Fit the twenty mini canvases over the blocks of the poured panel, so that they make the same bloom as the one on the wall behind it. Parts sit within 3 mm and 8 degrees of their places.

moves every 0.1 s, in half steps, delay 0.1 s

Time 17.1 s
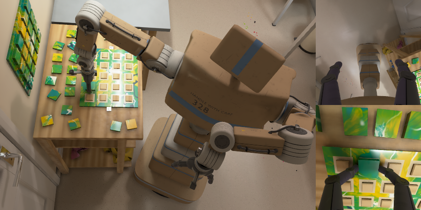C563 R458830433500600500494500600045t500469646i500530646e470704432 L569763309500600500408500538126t500575646i500426647e624684314

hold
Rt500506499i500491499
Rt500501500i500499500
Rt500498500i500502500
Rt500496500i500504500
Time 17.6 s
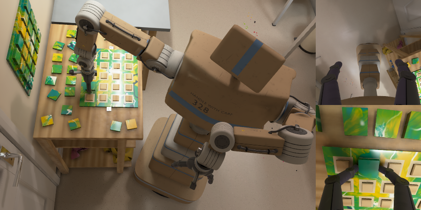C563 R458830433500600500494500600047t500468646i500532647e470704432 L569763309500600500408500538126t500575646i500426647e624684314

Rt500496500
Ri500503500
hold
hold
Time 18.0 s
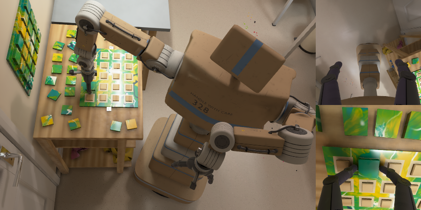C563 R458830433500600500494500600055t500464646i500536646e470704432 L569763309500600500408500538126t500575646i500426647e624684314

hold
Re506506522
Re513508539
Rt500499500e514510541
Re513514539
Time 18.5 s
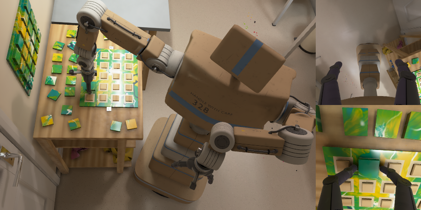C563 R458830433500600500494500600055t500464646i500536646e472705438 L569763309500600500408500538126t500575646i500426647e624684314

Re511512533
Re511518533
Re514516533
Re514520533
